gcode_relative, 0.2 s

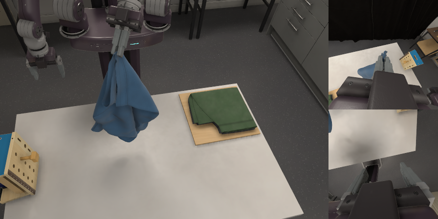R 292 -293 333, 0 0 -100, 0 -100 0, 94. L 514 -9 616, 73 -34 -59, -42 -91 1, 7. Base. Camera 1116 -8 1139, -58 15 -80, 18 98 5

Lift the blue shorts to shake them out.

T2 G91 G1 X-0.5 Y0.1 Z0.5 A0.1 B-0.4 C0.0 S7.3
